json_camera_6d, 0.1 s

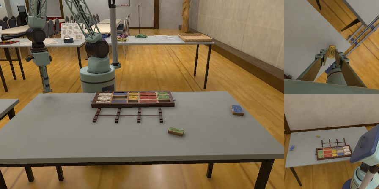R -638 -50 1371, 0 91 41, -59 -33 74, 31. Base. Camera 585, 0 -91 -41
{"arm": {"position": [-0.638, -0.050, 1.371], "rotation": [-0.806, 0.242, -0.540, -0.592, -0.327, 0.736], "gripper": 0.031}, "base": [0.000, 0.000, 0.000]}

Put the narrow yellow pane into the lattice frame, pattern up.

{"arm": {"position": [-0.594, -0.047, 1.356], "rotation": [-0.833, 0.227, -0.504, -0.553, -0.334, 0.763], "gripper": 0.021}, "base": [0.000, 0.000, 0.000]}
